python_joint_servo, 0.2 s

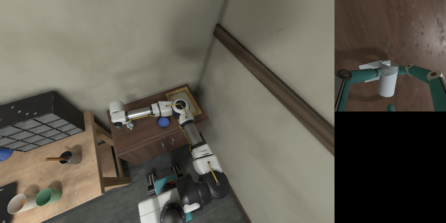R joints 97 5 -92 90 90 -88 -54, 574 141 841, 0 0 -100, -75 66 0, 48, tips 0 -7 200, 6 4 200, -66 39 200. Torso joints 263. Base. Head -19 62. Camera 140 -24 1768, 45 -15 -88, -32 -95 0
arm.servo_j([1.687, 0.086, -1.612, 1.570, 1.568, -1.530, -0.937])
arm.gripper.move(0.048)
arm.move_thumb(0.000, -0.007, 0.200)
arm.move_index(0.006, 0.004, 0.200)
arm.move_middle(-0.066, 0.039, 0.200)
torso.move(0.263)
base.move(0.000, 0.000, 0.000)
head.move(-0.325, 1.077)

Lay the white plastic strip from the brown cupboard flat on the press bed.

arm.servo_j([1.755, 0.094, -1.552, 1.594, 1.637, -1.594, -0.954])
arm.gripper.move(0.047)
arm.move_thumb(0.000, -0.006, 0.200)
arm.move_index(0.006, 0.003, 0.199)
